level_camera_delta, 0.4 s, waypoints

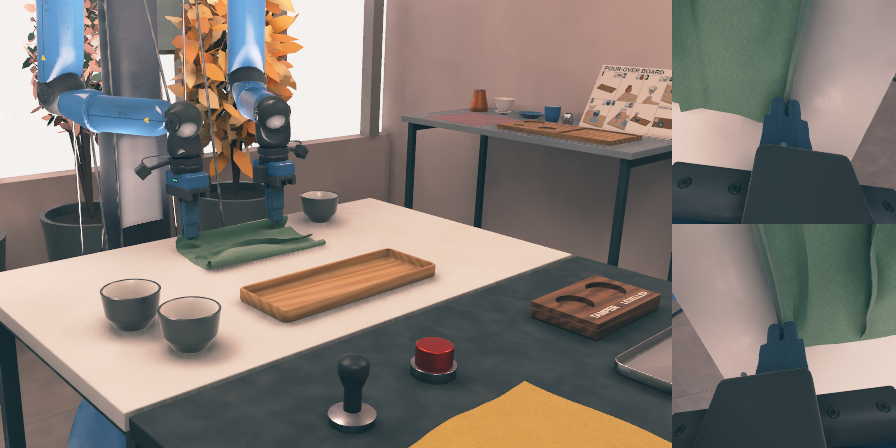R -286 440 1463, 3 100 -4, 63 -5 -78, 2. L -124 440 1598, 3 100 -4, -63 5 78, 2. Base. Camera 1316, 1 27 96, 100 -2 0

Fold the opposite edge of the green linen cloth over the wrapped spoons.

R539463452504500504501 L540464450504500504499 B500500500
